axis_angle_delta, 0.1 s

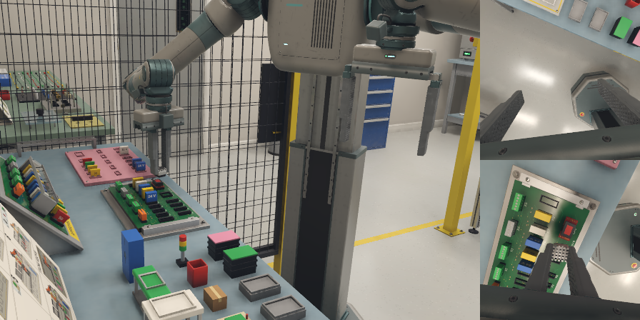R 443 -272 91, 0 0 -100, -96 29 0, 24. L 542 334 298, 0 0 -100, 0 -100 0, 128. Base. Camera 1381 531 514, -82 -48 -30, -52 86 4

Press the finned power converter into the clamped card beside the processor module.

right position: 1.2 2.9 -1.3; rotation: -0.02 -0.03 -1.00 10.8; gripper: 0.0
left rotation: -0.87 0.49 -0.07 0.1
base: 0.0 0.0 0.0
